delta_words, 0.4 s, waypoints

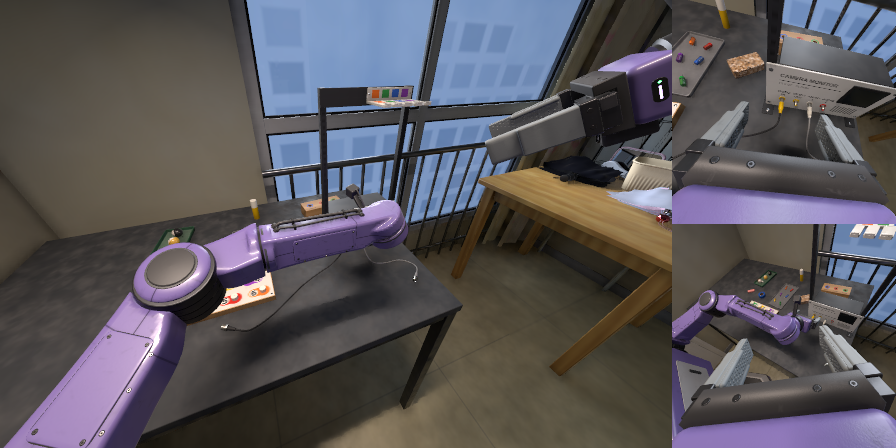R 210 74 300, -71 55 43, 52 0 86, 94. L 34 372 515, -28 60 75, 93 -1 36, 94. Base. Camera 1256, 0 57 82, 100 0 0

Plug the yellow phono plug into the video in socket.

done
